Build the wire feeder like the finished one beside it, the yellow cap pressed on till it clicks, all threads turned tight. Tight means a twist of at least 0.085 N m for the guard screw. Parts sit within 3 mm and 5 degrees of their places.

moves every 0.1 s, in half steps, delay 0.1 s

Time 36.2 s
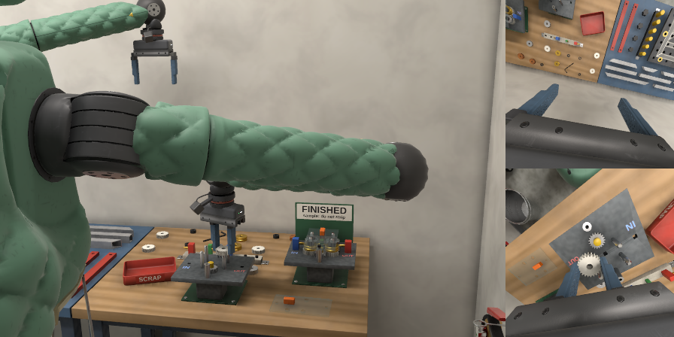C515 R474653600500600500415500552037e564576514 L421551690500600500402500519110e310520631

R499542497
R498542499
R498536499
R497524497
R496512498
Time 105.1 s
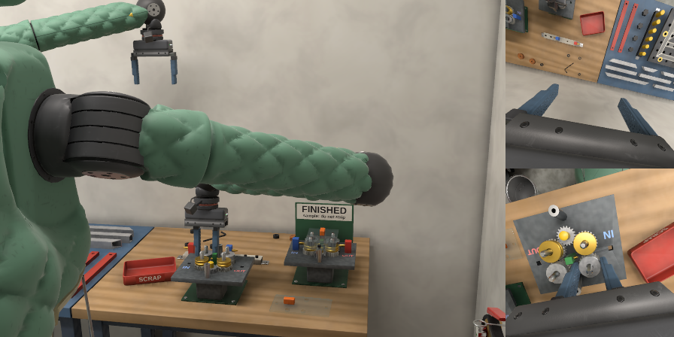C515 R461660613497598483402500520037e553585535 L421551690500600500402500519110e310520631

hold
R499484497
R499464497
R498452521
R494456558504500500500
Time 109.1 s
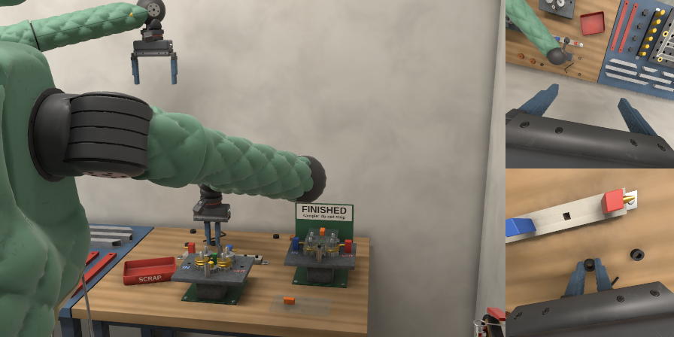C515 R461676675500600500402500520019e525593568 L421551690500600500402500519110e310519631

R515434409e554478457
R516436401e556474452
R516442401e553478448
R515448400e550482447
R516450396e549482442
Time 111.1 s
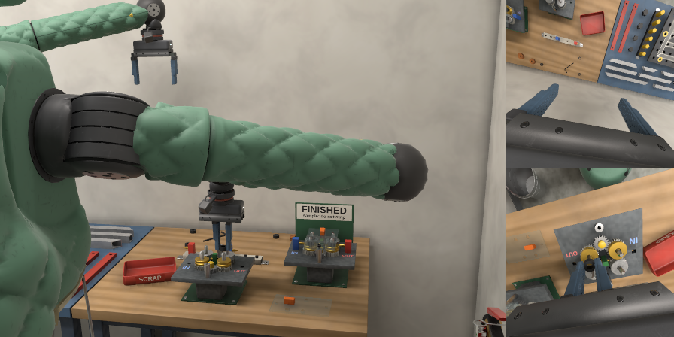C515 R474651600500600500402500520019e564576514 L421551690500600500402500519110e310520631

R499514497
R496518498
R496520498
R499522497
R499516497
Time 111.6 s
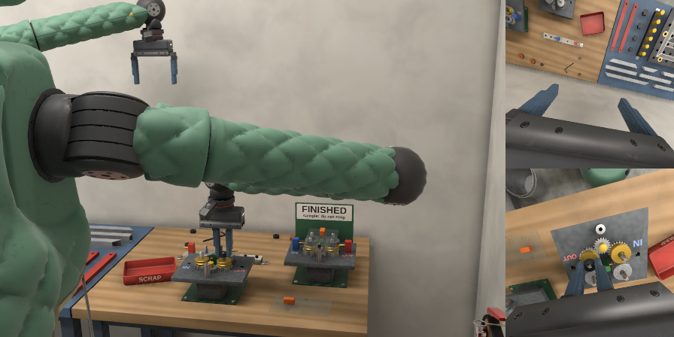C515 R474656600500600500402500520019e563578514 L421551690500600500402500519110e310520631

R498508499
R498502499
hold
hold
R497498497500500500514
hold
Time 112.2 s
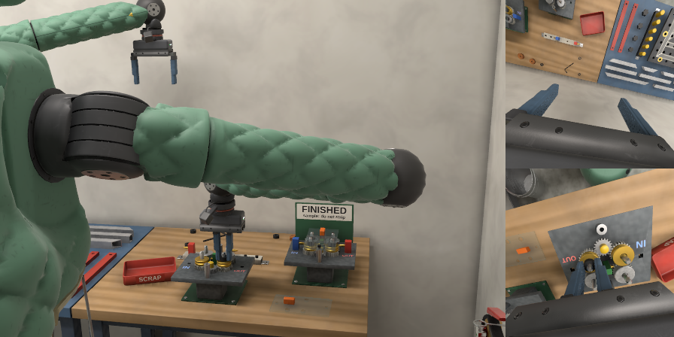C515 R474658600500600500402500520019e563579514 L421551690500600500402500519110e310520631

hold
hold
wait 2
R497486501
R497466503
R487454523
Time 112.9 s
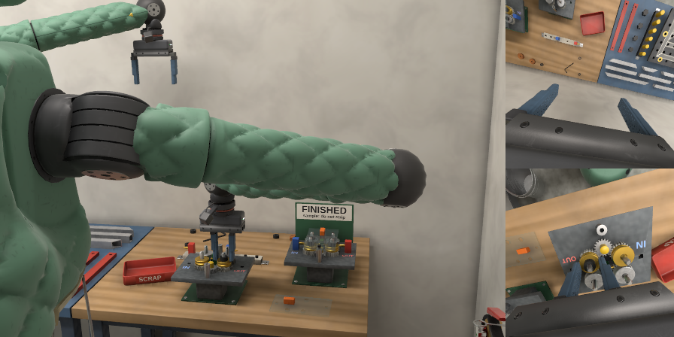C515 R474657601500600500402500520033e563578514 L421551690500600500402500519110e310520631

R473456556e478498565
R460472583e462508593
R454488598501500498500
R452504602
R453514600
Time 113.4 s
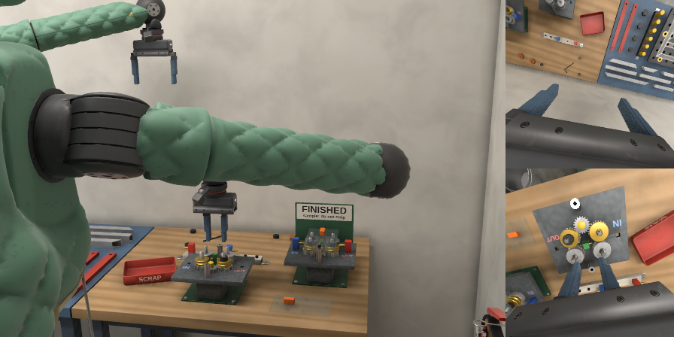C515 R466650619500600500402500520033e555580534 L420551691500600500402500519110e310520631

R455518594
R455522594e435524590
R457526595e432522587
R455530596e427526585
R455532596e421528584
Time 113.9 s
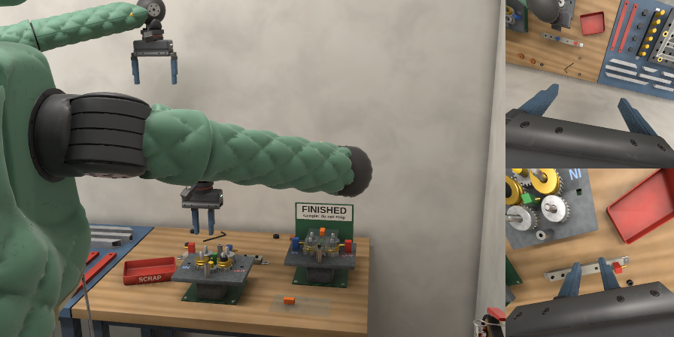C515 R456656645500600499402500520033e539586555 L421551690500600500402500519110e310520631

R455534594e422528576
R457538595e415528576
R458540593e410528574
R460540587e410526567
R461540581
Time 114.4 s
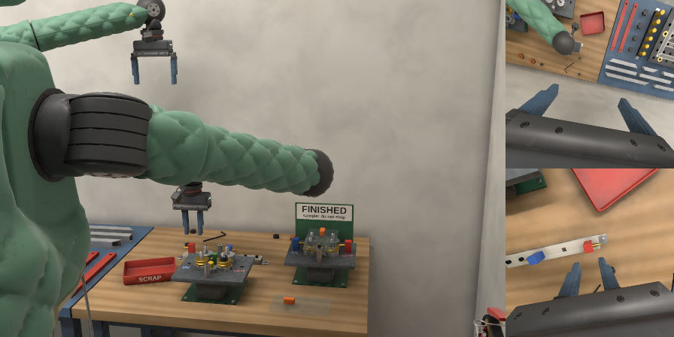C515 R445667670500600499402500520033e520591573 L420551690500600500402500519110e310519631

R469536567
R476528549
R485518531
hold
R499498502
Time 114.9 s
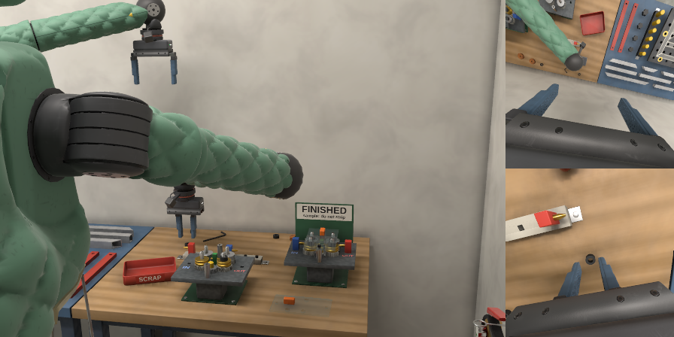C515 R439675684500600499402500520033e509595580 L420551690500600500402500519110e310519631

hold
hold
R501514498
R501532498
R501538498
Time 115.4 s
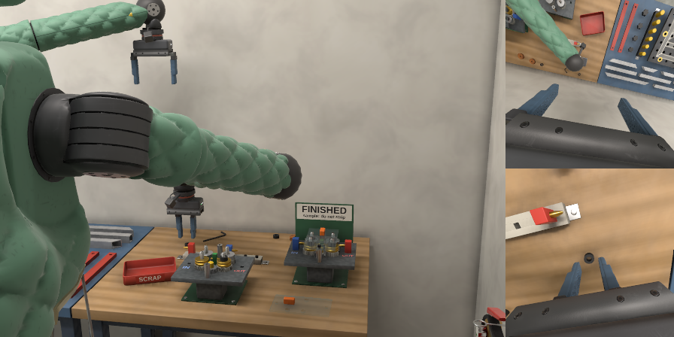C515 R439677684500600500402500520033e508596580 L420551690500600500402500519110e310520631

R499526497
R499512497
hold
hold
hold
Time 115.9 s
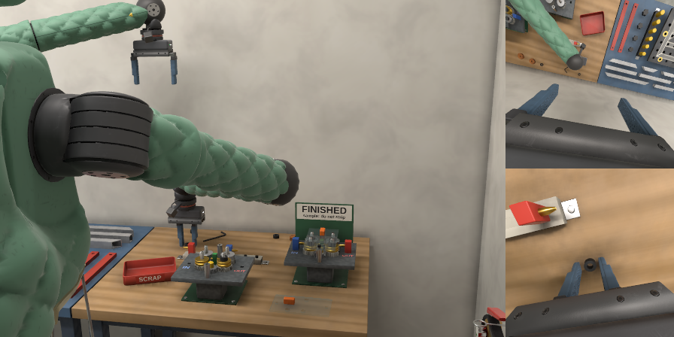C515 R440682684500600500402500520033e507598580 L420551690500600500402500519110e310519631

R497496497500500500467
hold
R498496499
hold
hold
hold
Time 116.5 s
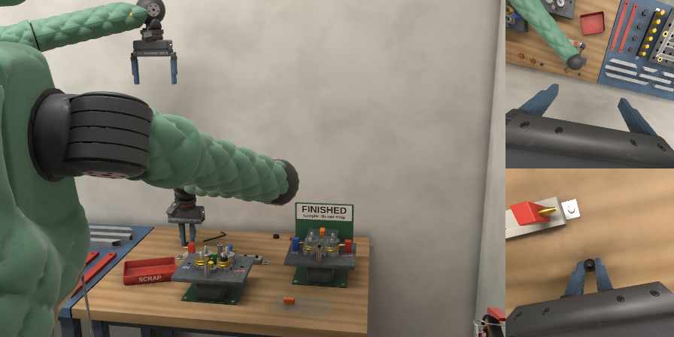C515 R439682684500600500402500520019e507598580 L420551690500600500402500519110e310520631

R500494496
R500476489e495490507
R503456477
R510438454
R518432428
R524430408
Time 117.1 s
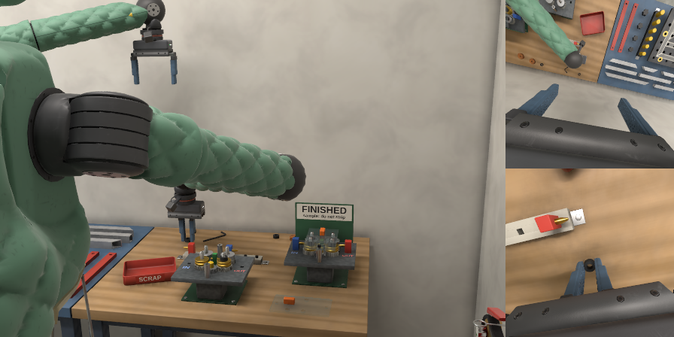C515 R441673678500600500402500520019e517593575 L420551690500600500402500519110e310519631

R525436402e564480455
R524442398e563478452
R524448398e560482449
R524452393e559484444
R525456391e556486441
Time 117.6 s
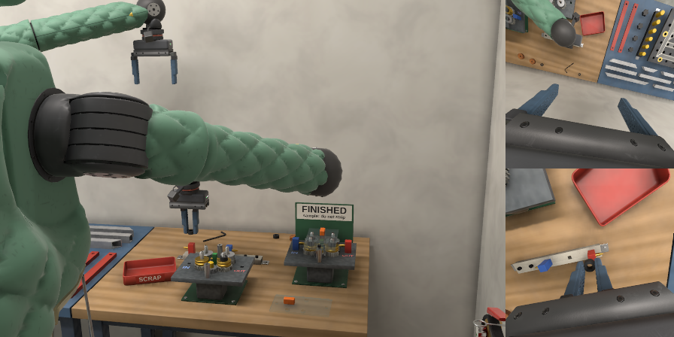C515 R447658652500600501402500520019e536587559 L421551690500600500402500519110e310520631

R525460389e556486436
R528468388e552488435
R529474386e551486432
R526480388
R524488393
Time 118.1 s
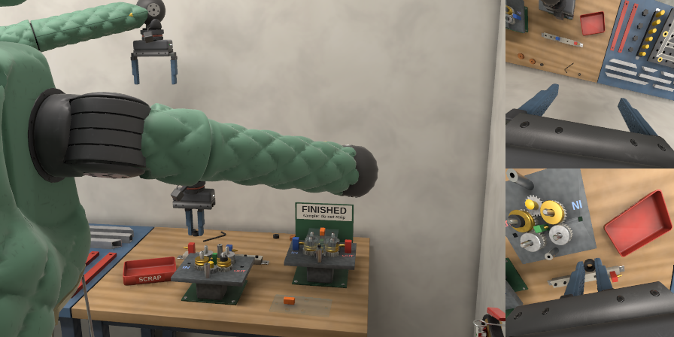C515 R454650624500600501402500520019e551582540 L421551690500600500402500519110e310520631

R523496401
R518502423
R512504444
R504502469
R501500487
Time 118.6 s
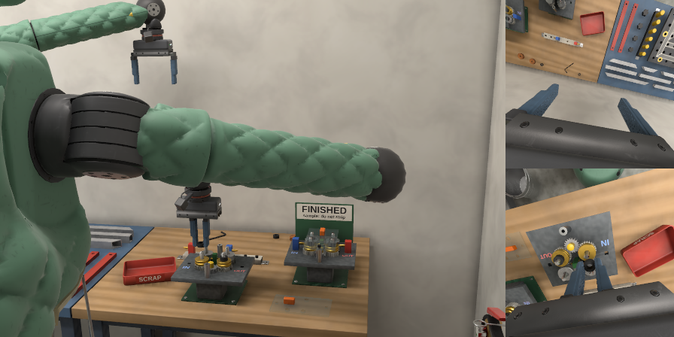C515 R459650604500600500402500520019e558581527 L420551690500600500402500519110e310520631

hold
hold
R496504498
R497510497
R497516497
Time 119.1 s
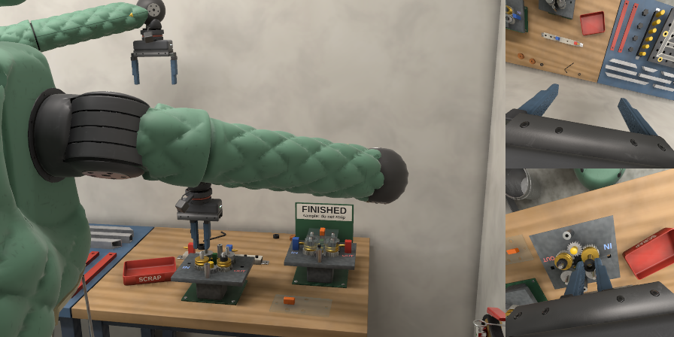C515 R459651603500600500402500520019e558582526 L421551690500600500402500519110e310520631

R499518497
R498520499
R498522499e494508509
R498516499
R498510499
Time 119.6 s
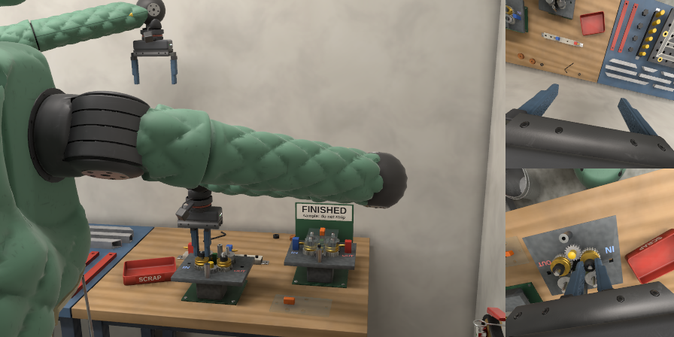C515 R459657603500600500402500520019e557583527 L421551690500600500402500519110e310520631

hold
hold
hold
R498498499
hold
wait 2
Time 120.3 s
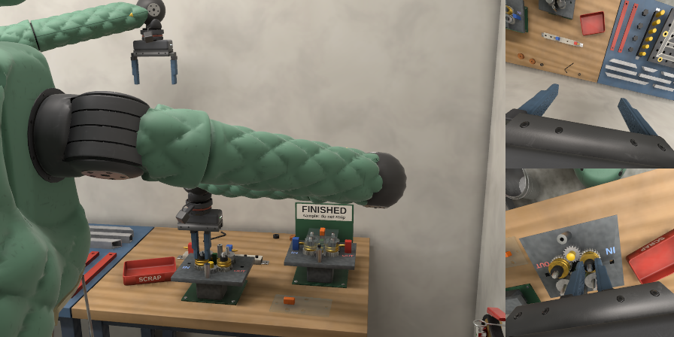C515 R459658603500600500402500520019e557584527 L421551690500600500402500519110e310520631

R498498499500500500514
hold
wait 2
R497494497
R498478499
R501460503
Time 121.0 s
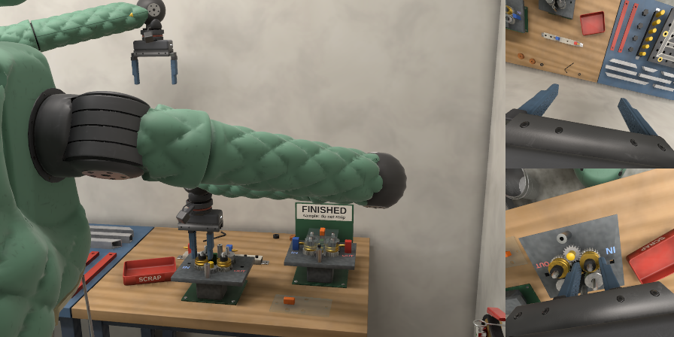C515 R459657603500600500402500520033e557583527 L421551690500600500402500519110e310520631

R515452532503500499500
R534458565504500500500
R547474592504500500500
R552492601505500498500e486494533
R552504605507500499500e482498538
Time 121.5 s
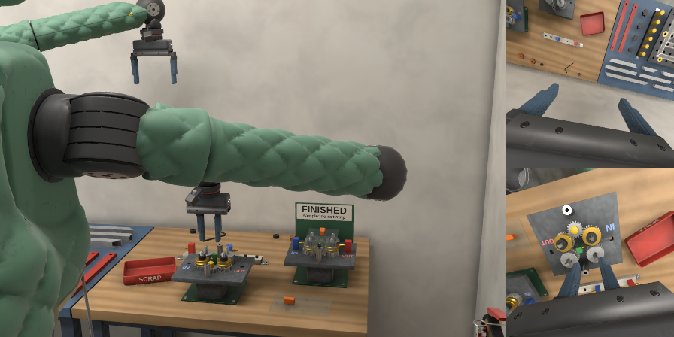C515 R467649618500600502402500520033e557579530 L420551690500600500402500519110e310520631

R552510601507500499500e480502539
R554516602507500499500
R554520602507500499500
R553524599505500498500
R551524598505500498500e466514553
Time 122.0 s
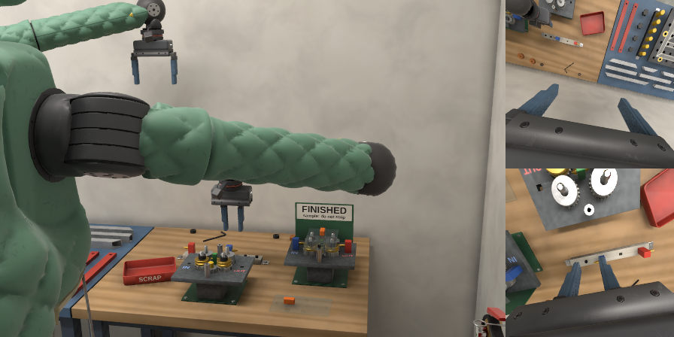C515 R482654645501600507402499520033e552581539 L421551690500600500402500519110e310520631

R551526598508500497500e462514556
R551526598508500497500e457520558
R551530598507500499500e454520561
R553532599507500499500
R551534598508500497500
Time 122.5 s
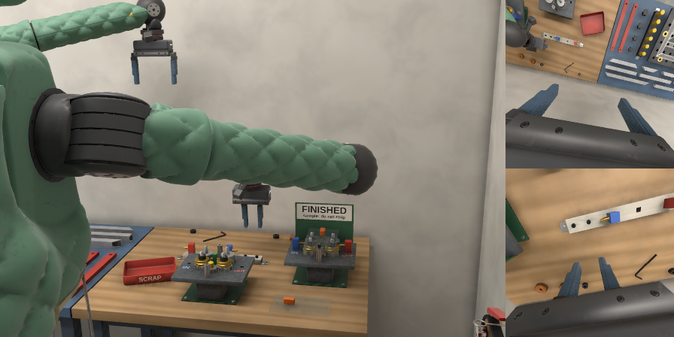C515 R496662671502599511402500520033e544583551 L421551690500600500402500519110e310520631

R549534597508500497500
R547534592
R543534584505500498500e426524571
R534532565505500498500e431520563
R525524545
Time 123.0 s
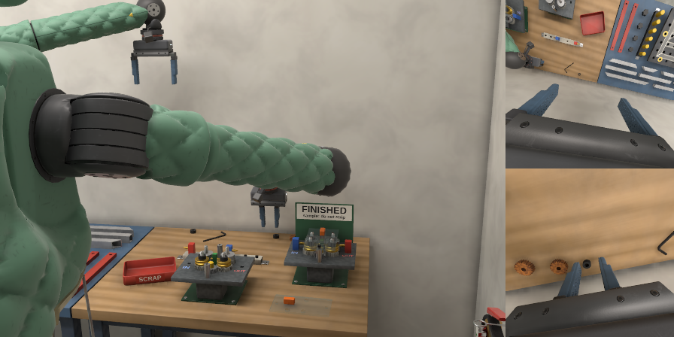C515 R509671695503599515402500520033e531588564 L421551690500600500402500519110e310520631

R513514522
R501504507503500499500
hold
hold
R499514497
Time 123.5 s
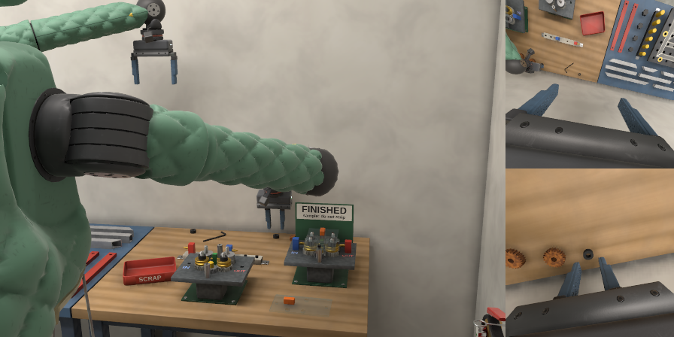C515 R512674699503599517402500520033e529589567 L421551690500600500402500519110e310519631

R499532497
R499536497
R499524497
R499510497
hold
